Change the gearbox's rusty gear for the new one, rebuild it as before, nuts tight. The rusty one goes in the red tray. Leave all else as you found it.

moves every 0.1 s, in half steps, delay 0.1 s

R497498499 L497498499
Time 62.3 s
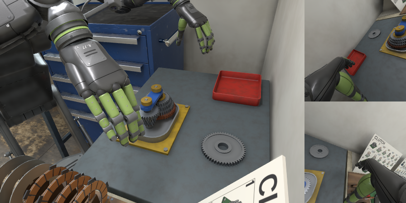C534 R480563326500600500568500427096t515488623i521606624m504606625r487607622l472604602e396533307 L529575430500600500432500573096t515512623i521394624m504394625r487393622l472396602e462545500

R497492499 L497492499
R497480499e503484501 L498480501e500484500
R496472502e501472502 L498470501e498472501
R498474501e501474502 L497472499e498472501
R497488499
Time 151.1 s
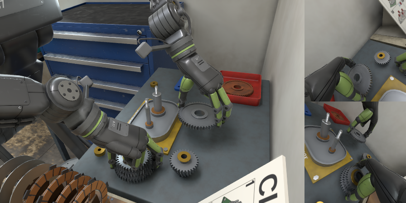C534 R482601331500600501600500504080t515499625i524594626m507594626r490543556l478542551e413513280 L523585353500600499424501565092t515507624i523400625m506400625r490457556l478459552e499512442

L466460531501504502500
L465460533
L465460533500504500500
L464460532i500515502l500500499
L464460532500502500500
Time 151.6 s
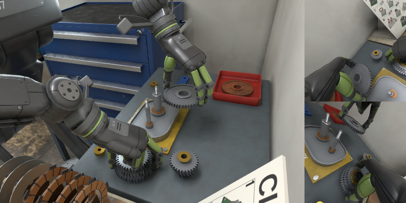C534 R482601331500600501600500504080t515499625i524594626m507594626r490543556l478542551e413513280 L514575361501600499426501567092t515507624i523400625m506400625r490457556l478459552e500506451

L464460532503504501500
L464460532
L464462532500502500500e497478524
L463466532500502500500e497476529
Rt503540497 L463478532500504500500e496488527
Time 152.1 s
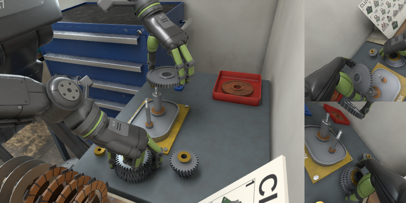C534 R482601331500600501600500504080t515499625i524594626m507594626r490543556l478542551e413513280 L505566369500600499427501569092t515507624i524400625m506400625r490457556l478459551e500500460

L463494532500504500500e496496522
L474514524
L486532512
L494542505
L496540502
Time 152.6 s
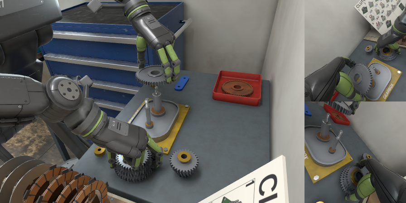C534 R482601331500600501600500504080t515499625i524594626m507594626r490543556l478542551e413513280 L498570375500600499429501570092t515507624i524400625m506400625r490457556l478459551e499501465

L498536501
L498534501
L496526502
L496518502t502474502i499516502
L498506501
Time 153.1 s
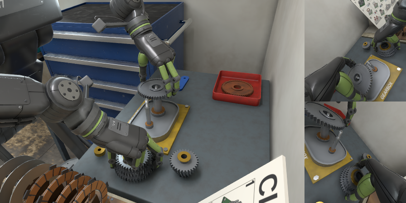C534 R482601331500600501600500504080t515499625i524594626m507594626r490543556l478542551e413513280 L498580375500600500429500570092t515507624i524400625m506400625r490457556l478459551e499508464

L498498501
hold
hold
hold
hold
L498496501
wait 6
L498498501
L498500501499500498500
L498500501
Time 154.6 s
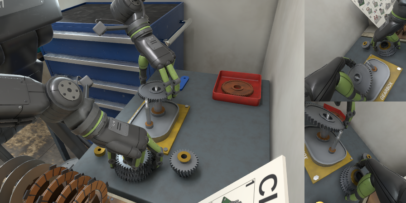C534 R482601331500600501600500504080t515499625i524594626m507594626r490543556l478542551e413513280 L498581375500600499429501570092t515507624i524400625m506400625r490457556l478459551e499509464

L498500501
L498500501t500475502
L498502501
hold
L496500502
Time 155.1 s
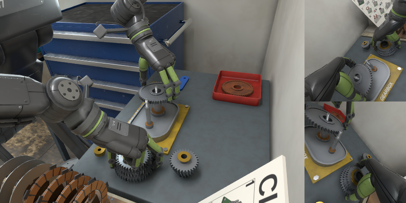C534 R482601331500600501600500504080t515499625i524594626m507594626r490543556l478542551e413513280 L498583374501600499429501570092t515508624i524401625m506401625r490457556l478459551e499510463

hold
hold
hold
Rt501540496 L499508503e500502496
L498522501e500512496
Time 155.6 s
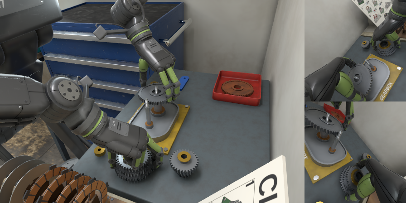C534 R482601331500600501600500504080t515499625i524594626m507594626r490543556l478542551e413513280 L498583374501600499429501570092t515508624i524401625m506401625r490457556l478459551e499511463

L498532501e499520494
L498532501e498520492
L498530501e497520495
L498528501e497520495
L498524501t502474502i498515502e498516496
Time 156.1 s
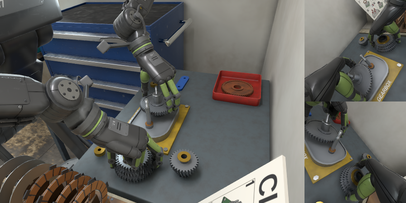C534 R482601331500600501600500503080t515499625i524595626m507594626r490543556l478542551e413513280 L498593374501600499429501570092t514508624i524401625m506401625r490457556l478459551e498515462

L498514501e498512496
L498504501e499504498
Le500500496
hold
hold
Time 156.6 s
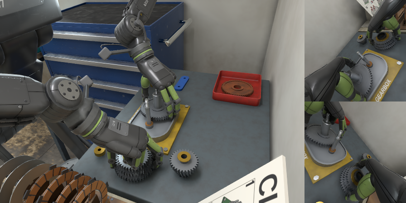C534 R482601331500600501600500504080t515499625i524595626m507594626r490543556l478542551e413513280 L498596374501600499429501571092t515508624i523401625m506401625r490457556l478459551e498518461

L498498501t501481503i500512502m500508501
L498498501498502501500t500494501i500504501m500503500
R498490501 Lt500501500i500499500m500499500
R498484501 L499492503500500500500t500502500i500496500m500496500
R500472504 L500472509t500504499i500496499m500495500
R500460509 L505456520500496500500i500495499m500494500r500501502l501501504
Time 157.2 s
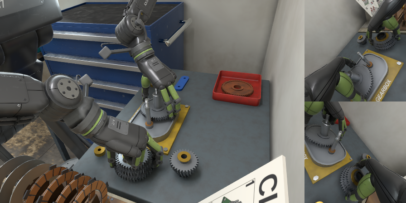C534 R482600331500600501600500504080t515499625i524595626m507594626r490543556l478542551e413512280 L498595374501600499430501571096t515511623i524398625m506399625r490457556l478459551e498518462

R503444519 L519468551501488502500t500502500r500502506l500501503e497470542
R506434526 L535492581501482502500t501500500r500501504l501502506
R511430535 L543512597501478502500l500500503
R511430539 L544522599500478500500t500498501r500500502l500500503
R511430539 L543526597500478500500l500500502e472498568
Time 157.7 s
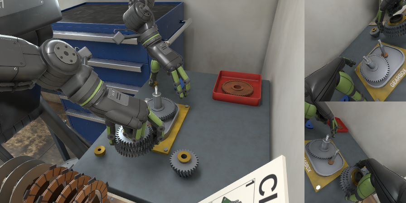C534 R484586337500600500600500503080t515499625i524595626m507594626r490543556l478542551e415505280 L507592392500600499420501560096t515513622i524395625m506394625r490459561l478460556e495513476

R509430536 L542526595500476500500r500500502
R509430536 L543524593502476499500r500500502l501500501
R510432537 L540524587502478499500r500500502l501500501
R513434543e532458528 L531518570500484500500r500500502
R514442549e537464533 L521512550500488500500
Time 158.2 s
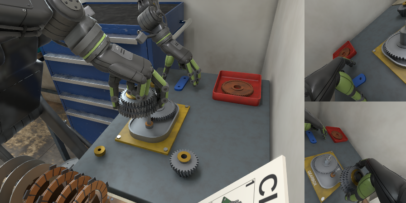C534 R487569347500600500600500504080t515499625i524595626m507594626r490543556l478542551e421495284 L518599417500600500409500542096t515512623i524395625m506394625r490459564l479460559e487514494

R517452556e541472537 L508506525r500501501
R517464561e547484544 Lr500501501
R519474564e550490551
R520486566t503540497e548494550
R517498565e547502552 L497496499
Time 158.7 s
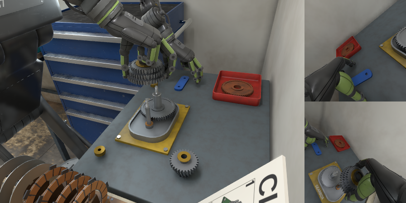C534 R493560363500600500600500504080t515499625i524595626m507594626r490543556l478542551e432489295 L520601422500600500408500539096t515512623i524395625m506394625r490460566l479460559e484513497

R516504559e543512550
R510520542e532522536
R506534524e522526525
R500542509e514530513
R498538501e508526507
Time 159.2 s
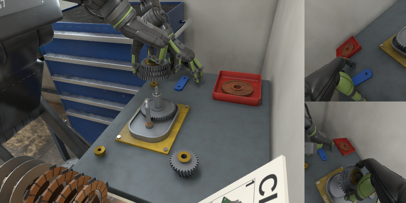C534 R496567375500600500600500504080t516499625i524595626m507594626r490543556l478542551e442493306 L520601422500600500408500539096t515512623i524395625m506394625r490460566l479460559e484513497

R496538497e506528508
R497538499e505530506
R496530500e504524503
R497518499e504518503
R496508497e500510504
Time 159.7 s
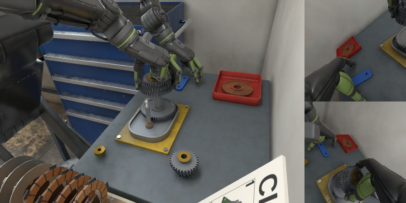C534 R496578376500600500600500504080t516499625i524595626m507594626r490543556l478542551e444500307 L520600422500600499408500539096t515512623i524395625m506394625r490460566l479460559e484513497

Re502502504
hold
hold
R497494499
hold
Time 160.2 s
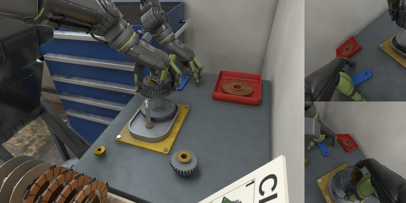C534 R496579375500600500600500504080t516499625i524595626m507594626r490543556l478542551e444502307 L520600422500600500408500539096t515512623i524395625m506394625r490460566l479460559e484513497

L498498496
R496494497t501540497
R496494497
hold
hold
L497498499
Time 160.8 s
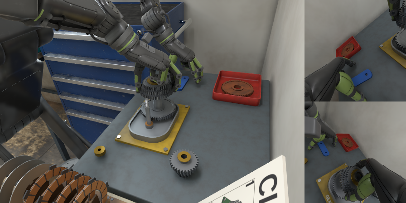C534 R496580375500600500600500504080t515499625i524595626m507594626r490543556l478542551e444502307 L520600422500600500408500539096t515512623i524395625m506394625r490460566l479460559e484513497

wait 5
R496490500
hold
hold
hold
R496498497
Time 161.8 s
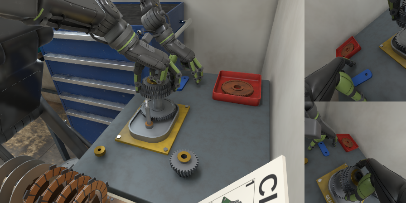C534 R496579375500600500600500504080t515499625i524595626m507594626r490543556l478542551e444502307 L520601422500600500408500539096t515512623i524395625m506394625r490460566l479460559e484513497

R496502497
R496502497
R497498499
R497498499
R496498500
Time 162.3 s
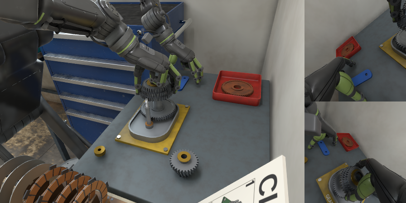C534 R496581375500600500600500504080t515499625i524595626m507594626r490543556l478542551e444503307 L520601422500600500408500539096t515512623i524395625m506394625r490460566l479460559e484513497

R496498500
R498498501
hold
hold
R496492500
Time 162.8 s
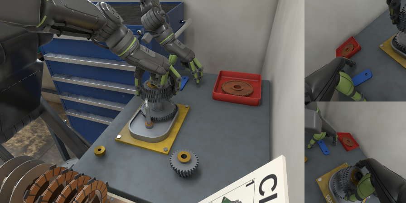C534 R496582375500600500600500504080t515499625i524595626m507594626r490543556l478542551e444504307 L520601422500600500408500539096t515512623i524395625m506394625r490460566l479460559e484513497

hold
R496494500
R496504500
R496514500
R496520500
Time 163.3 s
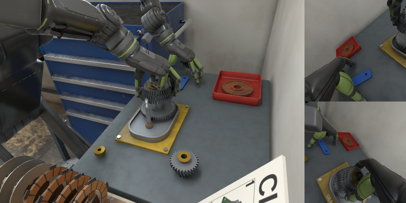C534 R496584375500600500600500503080t515499625i524595626m507595626r490543556l478542551e444505307 L520601422500600500408500539096t515512623i524395625m506394625r490460566l479460559e484513497

R496520500
R496520497
R496520497
R496518500
R496512500
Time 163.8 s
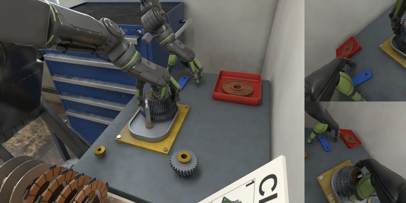C534 R496591375500600500600500504080t514499625i524595626m507595626r490543556l478542551e444509308 L520601422500600500408500539096t515512623i524395625m506394625r490460566l479460559e484513497

hold
R497496499
R497496499498500501500
hold
R496496497500500500500
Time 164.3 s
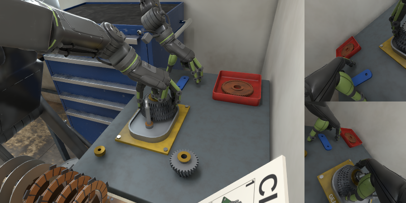C534 R496592375500600500600500504080t514499625i524595626m507595626r490543556l478542551e444511309 L520601422500600500408500539096t515512623i524395625m506394625r490460566l479460559e484513497

hold
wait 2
Li499499500m500507500
Li496499500m499533494
Li493500499m499555473
Li493500500m500550457
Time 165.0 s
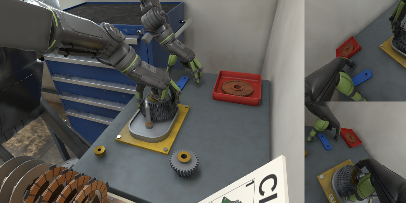C534 R496592375501600500600499504080t515499625i524595626m507595626r490543556l478542551e444511309 L520601422500600500408500539096t515512623i522394624m506406625r490460566l479460559e484513497

Rt504540497i497478500 Lm500527461
Lm500508480
Lm501502493
Lm501501494
hold
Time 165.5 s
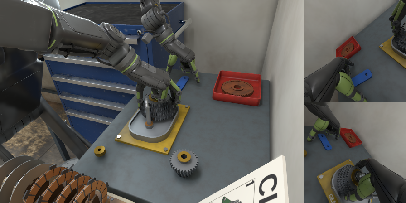C534 R496592375501600500600499504080t516499625i523595626m507595626r490543556l478542551e444511309 L520601422500600500408500539071t515512623i515395624m505456579r490460566l479460559e484513497

Lm500500497
hold
Rt501540497
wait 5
Rt500540497
hold
hold
hold
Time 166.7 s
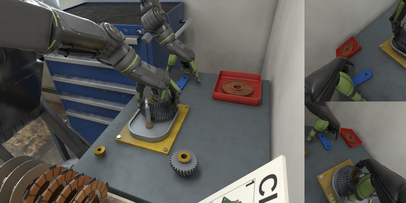C534 R496592375501600500600499504080t516499625i523595626m507595626r490543556l478542551e444511309 L520601422500600500408500539071t515512623i515395624m506457574r490460566l479460559e484513497

hold
hold
R497494499500500500500
hold
hold
hold
Rt500540497i499478501
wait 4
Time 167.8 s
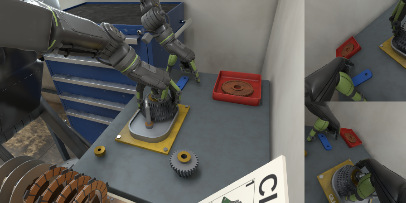C534 R496592375501600500600499504080t515499625i524595626m507595626r490543556l478542551e444511309 L520601422500600500408500539071t515512623i515395624m506457574r490460566l479460559e484513497

R497498499t500520501i499489501m500490500 L496500500t500489501i500517500
R497498499501498502500t501500500i499500500m500500501 L496502500i500518498
R496498500t500498500i500502500m500502500 L496502500t500488501i500515494
R496494500t500497500i500504500m500504500 Lt500491497i501513484
R497474499t500495500m500507500r500499502l500499501 L497498499502500499500t500489490i501510486
R497450495i500505499m500507499r500497503l501498505 Lt501487483i500503493
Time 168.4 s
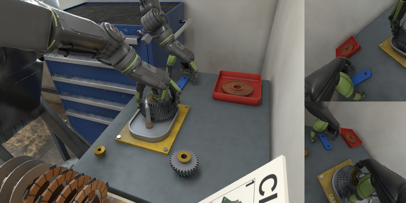C534 R496592375500600500600500504087t515496625i524598626m506597626r490543556l478542551e444511309 L520601422500600500408500539045t515498624i516418617m506457574r490460566l479460559e484514497

R503430476500502500500m500504499r500498506l500499503 Lt501491485i500501497
R510422454500504500500t500499500i500503500r500499504l501498503 Lt500497499i500502499
R517430431500506500500m500499500l501498503 Lt499496504i501508497m500500498r500500498l500500499
R520448416500508500500r500500502 Lt499499499i500501500m500499500r500500501l500501501
R524486410500510500500r500500502l500500502 Lt500495495i501503499m500500499r500500499l500500499
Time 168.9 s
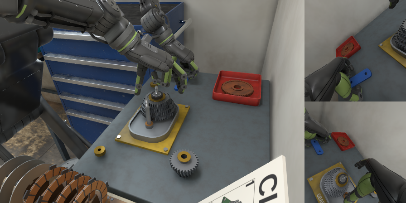C534 R499575366500600500600500502096t515491624i524603625m506603625r490540562l479539556e440499301 L520601422500600500408500539029t516485612i516425607m506457574r490460565l479460559e485514497

R524518407500510500500r500500502l500500502 Lt500500495i499496501m500500501r500500501l500500501
R524538405500510500500r500500502 Lt500501501i500501499
R523540408500510500500r500500502 Lt500502499i499497501
R522540410500510500500l500501501
R519538414499510498500
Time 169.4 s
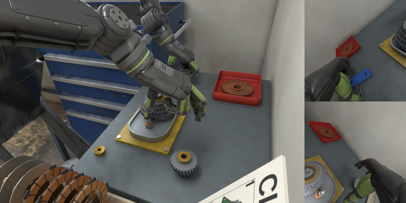C534 R506580341500600500600500493096t515491624i524603625m506603625r490540565l479538559e431500292 L520601422500600500408500539027t516483609i516426607m506456574r490460566l478461560e484514497

R515528432499508498500 Lt500500499
R510520454
R504508478499502498500
hold
R497498499
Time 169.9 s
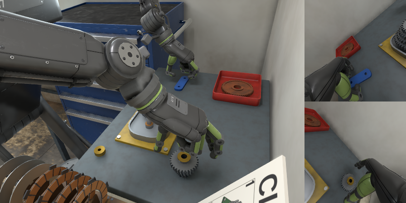C534 R510587326500600500599500487096t515491624i524603625m506603625r490540566l478539560e428504289 L520601422500600500408500539028t516483607i516424608m506456574r490460566l478461560e484514497

hold
hold
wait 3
R496510502t500513500i500488500m500488500
R496524502501500502500
R496530500t500511500i500490500m500488500
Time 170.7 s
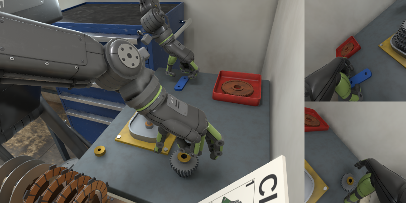C534 R510588326500600500599500487090t515494625i524599626m506600625r490540566l478539560e428505289 L520601422500600500408500539028t516483607i516424608m506456574r490460566l478461560e484514497

R496526500t500510500i500490500m500488500
R496522500t500513500i500489500m500488500
R497516499t500512500i500490500m500488500
R497508499t500510500i500489500m500489500
Rt500502500i500498500m500498500
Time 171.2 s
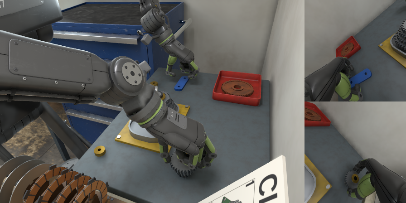C534 R510595326499600500599501487052t515513625i524581626m506580625r490540566l478539560e429509291 L520601422500600500408500539028t516483607i516424608m506456574r490460566l478461560e484514497

Rt501514498i499494499m500494498r500501498l501500498
Rt502526495i499490498m500489496r500500497
Rt502529494i499487498m499487496r500500497l501500497
Rt503530493i499484497m499484496r500500497
Rr500500497l501500498
